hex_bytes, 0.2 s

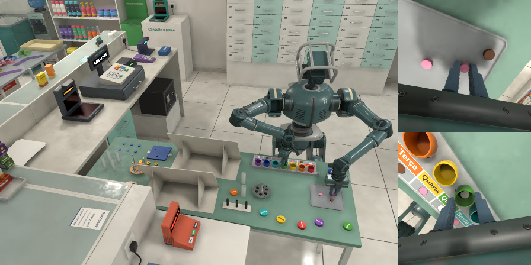R 440 1282 1383, 0 100 1, -61 1 -80, 34. L 661 1317 1158, 0 100 0, 99 0 -13, 17. Base. Camera 1335, -3 60 80, 100 6 0

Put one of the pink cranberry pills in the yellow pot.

8028967C1800800800AFB800800800800800800DFF800800800
